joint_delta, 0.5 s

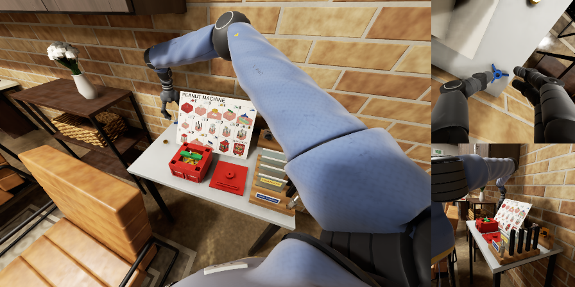R joints 108 4 -128 57 -69 35 62, 988 -31 52, -2 0 -100, 15 99 0, 39, tips 0 -31 176, 15 30 178, -15 30 178. Torso joints 602. Base. Head -19 43. Camera 137 -29 574, 68 -23 -69, -32 -95 0

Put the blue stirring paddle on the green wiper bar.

R494494475475512513503501t500500500i500500500m500500500 B500500500
